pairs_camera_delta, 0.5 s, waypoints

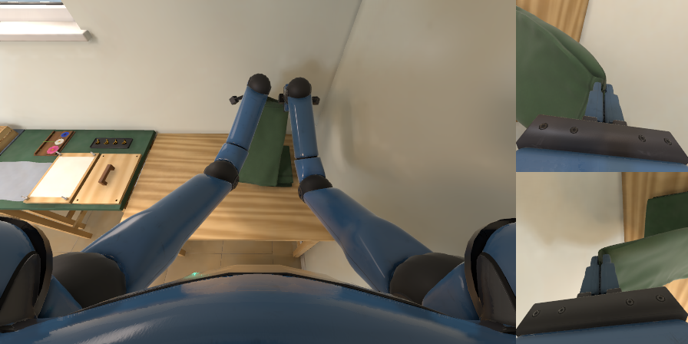R 125 -303 793, -2 -20 98, 2 98 20, 6. L -25 -319 804, -13 -19 97, -13 -97 -20, 6. Base. Head 0 57. Camera 1755, 0 -54 -84

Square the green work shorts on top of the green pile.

R: position x=+2 y=-2 z=+0 rotation rx=+0.1 ry=+0.0 rz=+0.0 grip=-3 | L: position x=+1 y=-2 z=+0 rotation rx=+0.2 ry=-0.1 rz=+0.1 grip=-3 | base forward=+0 left=+0 turn_left=+0.0
